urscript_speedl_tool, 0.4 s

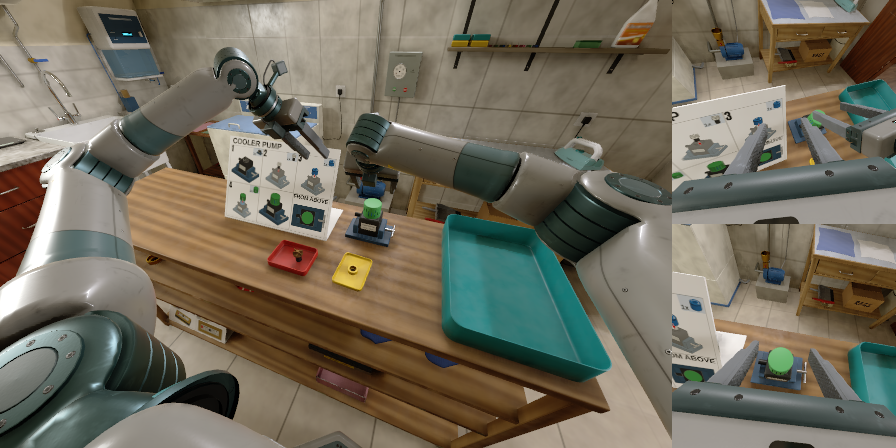R 116 335 584, 21 74 63, 95 0 -31, 90. L -59 247 615, 51 76 41, 81 -26 -53, 62. Camera 1382, 0 63 77, 100 0 0

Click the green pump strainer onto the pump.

speedl(in_tool([0.003, 0.000, -0.006, 0.00, 0.00, 0.00]), a=5) # right
rq_move(76) # right
speedl(in_tool([0.000, 0.000, 0.000, 0.00, 0.00, 0.00]), a=5) # left
rq_move(132) # left
